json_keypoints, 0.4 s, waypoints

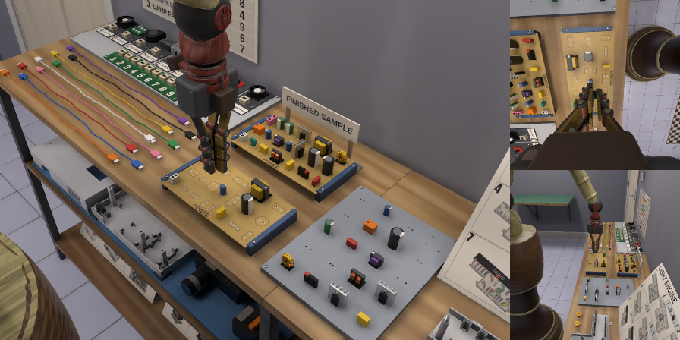R 543 8 89, 0 -1 -100, -99 10 0, 4. Camera 45 -475 668, 60 46 -65, 62 -78 1
{"arm": {"points": [542.4, 9.2, 208.7, 554.8, 7.0, 88.8, 530.9, 9.5, 88.7]}}

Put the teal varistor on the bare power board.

{"arm": {"points": [518.1, 60.7, 180.5, 527.7, 59.5, 60.4, 507.8, 61.5, 60.5]}}
